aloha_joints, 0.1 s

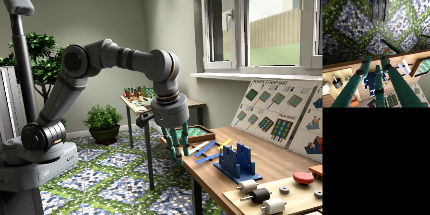R joints 21 -20 32 74 -5 89 -107, 629 37 101, 2 34 -94, -96 26 8, 33. Torso joints 567. Base. Camera 809 -665 384, -30 94 -17, 95 29 -8
[0.361, -0.341, 0.563, 1.286, -0.089, 1.545, -1.864, 0.26, 0.567, 0.000, 0.000, 0.000]

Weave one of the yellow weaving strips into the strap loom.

[0.331, -0.357, 0.603, 1.251, -0.018, 1.507, -1.893, 0.26, 0.567, 0.000, 0.000, 0.000]
